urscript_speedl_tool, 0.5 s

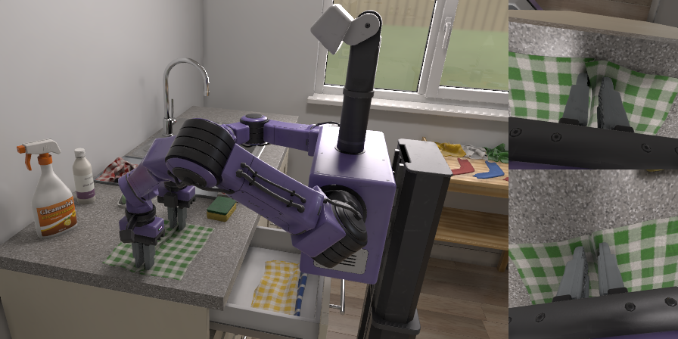R -196 632 1008, 0 100 0, 96 0 -27, 17. L -246 632 827, 0 100 0, -96 0 27, 16. Base. Camera 1555, 2 41 91, 100 -4 0

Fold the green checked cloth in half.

speedl(in_tool([0.000, 0.001, 0.001, 0.01, 0.00, 0.00]), a=5) # right
rq_move(231) # right
speedl(in_tool([0.000, 0.001, 0.000, 0.00, 0.00, 0.00]), a=5) # left
rq_move(232) # left
set_base([0.000, 0.000, 0.000])
